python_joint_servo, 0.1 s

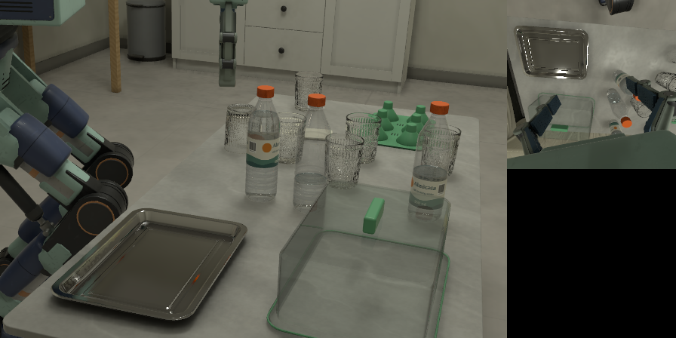R joints 60 42 26 97 -24 46 -24, 420 -344 726, 0 0 -100, 0 100 0, 138. Torso joints 204. Base. Camera 403 -1471 1005, 6 93 -37, 100 -5 4
arm.servo_j([1.051, 0.733, 0.449, 1.696, -0.413, 0.806, -0.414])
arm.gripper.move(0.138)
torso.move(0.204)
base.move(0.000, 0.000, 0.000)

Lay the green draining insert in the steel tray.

arm.servo_j([1.053, 0.730, 0.450, 1.699, -0.412, 0.807, -0.415])
base.move(0.021, 0.000, 0.000)
